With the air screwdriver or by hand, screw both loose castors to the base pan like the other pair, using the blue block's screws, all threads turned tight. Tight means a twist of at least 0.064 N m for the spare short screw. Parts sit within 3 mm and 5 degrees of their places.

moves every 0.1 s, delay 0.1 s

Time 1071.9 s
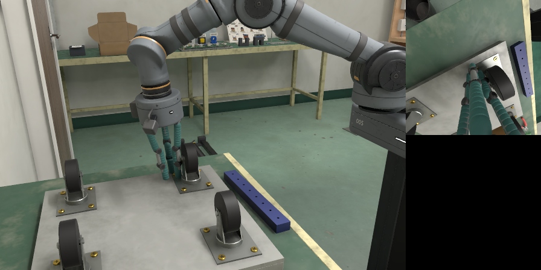C521 R475596441509599507581488557019e523502430

R500501501500502500500
R500500501500502500500
R500500501500502500500
hold
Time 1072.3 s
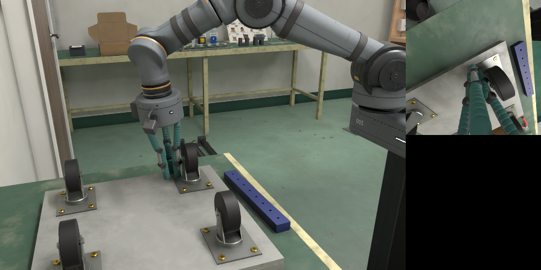C521 R475596441509599507583488555015e523502431

R500500501500505500500
R499500502500520500500e498508503
R499500503500537500500
R500500504500544500500
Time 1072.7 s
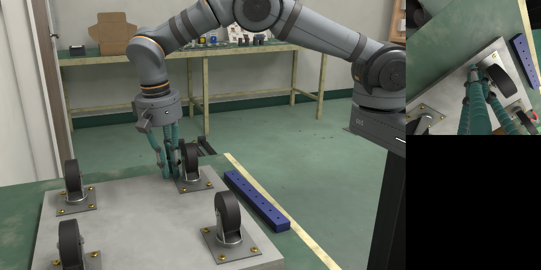C521 R475596441510599505589488543014e522503431

R501500504501546500500
R502500504501547500500
R503500503500543500500
R503500502500527499500
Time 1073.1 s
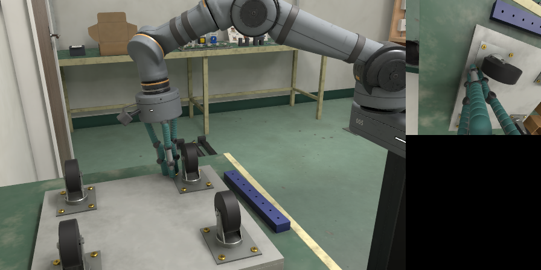C521 R474596443510599496595489470014e522506435

R502500500501507499510
R501500498501485499505
R500500497500467499500
R499500495500456500500
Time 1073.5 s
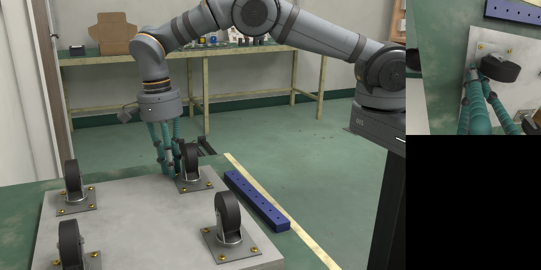C521 R475596443511599497595489471019e522506436

R500500495500451500500
R502500495500449500500e502495489
R502500496500453500500e505495489
R502500498500471500500
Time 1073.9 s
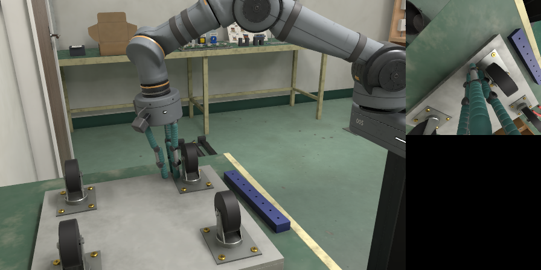C521 R475596442510599505590489542019e522503432

R501501499500491500481
hold
R499500500500502499500
hold
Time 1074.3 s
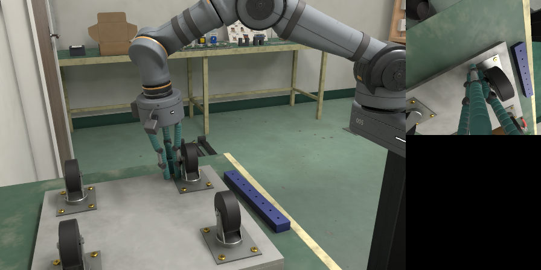C521 R475596441509599507582488556016e523502430

R499500500500502500500
hold
R499500500500505501500
R499500501500520501500
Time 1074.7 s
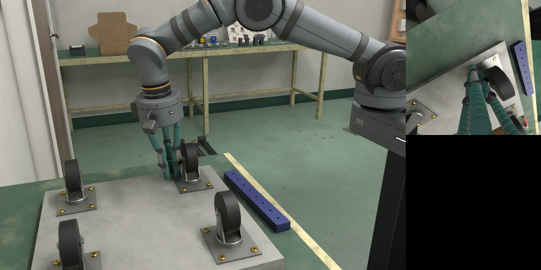C521 R475596441510599507583488554014e523503430

R498500503500537500500
R499500504500545500500
R499500504500546501500
R500500504501546501500
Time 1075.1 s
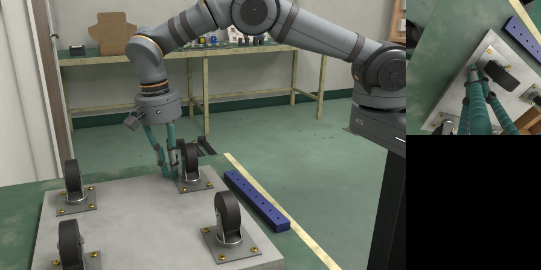C521 R475596442512599501599488511014e522505433

R501500503501542500500
R500500502500526500500
R500500501500509500510
R500500500500502500505
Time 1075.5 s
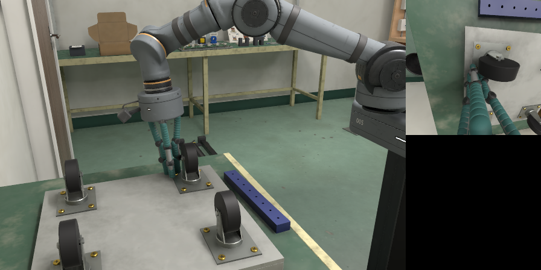C521 R475596444510599495589489456014e523506436

hold
hold
hold
hold
R499500499500484499500
